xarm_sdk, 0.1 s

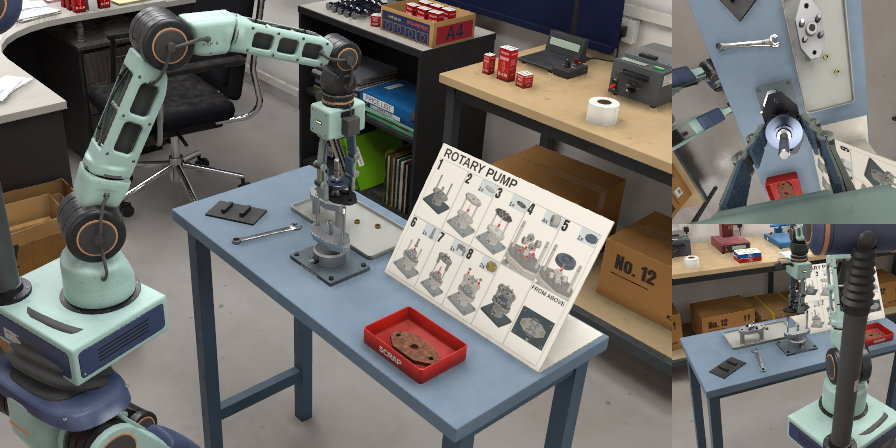R 486 -214 189, 1 0 -100, 97 -25 0, 58. Base. Camera -782 -1147 981, 70 52 -49, 60 -80 2
arm.set_servo_cartesian([485.8, -214.2, 189.1, 179.7, -0.3, 75.8])
arm.set_gripper_position(354)
base.move(0.0, 0.0, 0.0)

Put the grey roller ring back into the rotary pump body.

arm.set_servo_cartesian([471.7, -210.5, 186.7, 179.9, -0.3, 75.8])
arm.set_gripper_position(282)
base.move(-0.1, 0.2, 0.0)
